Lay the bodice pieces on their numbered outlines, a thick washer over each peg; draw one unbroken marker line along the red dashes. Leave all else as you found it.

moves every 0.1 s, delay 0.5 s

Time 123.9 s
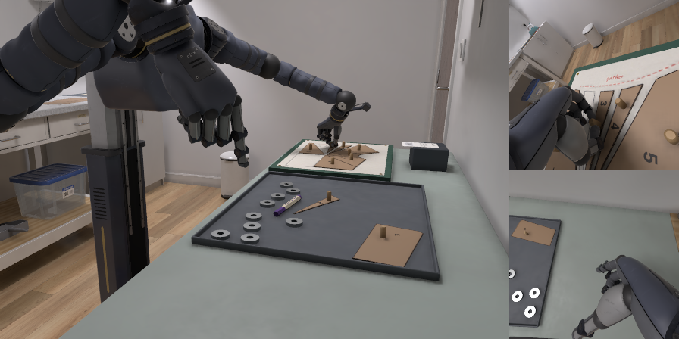C515 R483530398493584554574541447072t515488623i515606624m506544575r490540566l479539560e402518409 L574587658498600504532505405002t517467606i518443608m506456571r490460563l478460558e511511652

Lt500501500i500499500
Lt500502501i500498500
Lt499504500i499496500
Lt499505501i499495500
Lt499503499i499494499m500500501r500500501l500500501
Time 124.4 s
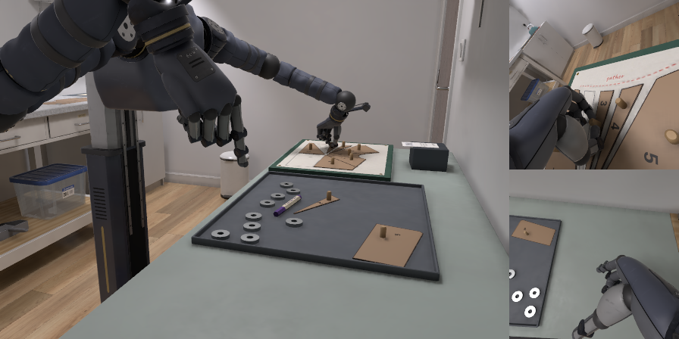C515 R483530398493584554574541447072t515488623i515606624m506544575r490540566l479539560e402518409 L574587658498600504531505405002t518467606i518443608m506456571r490460563l478460558e511511652

Lt500501499m500500502r500500502
hold
Lm500500502l501500501
Lr500500501
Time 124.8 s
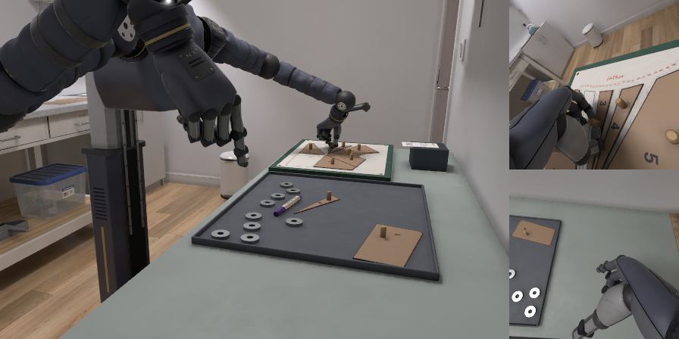C515 R483530398493584554574541447072t515488623i515606624m506544575r490540566l479539560e402518409 L574587658498600504531505405007t517470607i518440609m506456571r490460563l478460558e511511652

hold
L500501500
hold
hold
hold
